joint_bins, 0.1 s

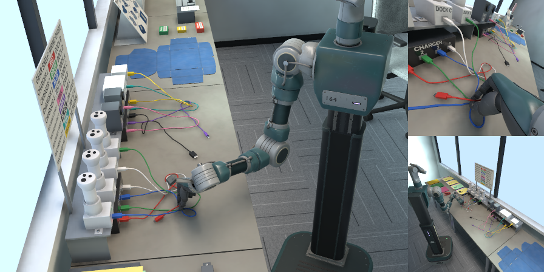R joints 7 5 22 97 -40 -106 110, 378 -439 32, 18 -21 -96, -75 -66 0, 0, tips 15 37 125, 17 52 126, 6 44 70, -10 41 61, -22 40 56. Torso joints 733. Base. Camera 1439 216 1168, -73 -38 -57, -43 90 -5

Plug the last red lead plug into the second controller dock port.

128 128 128 130 128 127 127 32 128 128 128 128 129 128 128 128 128 128 128 128 128 128 128 128 128 128 128
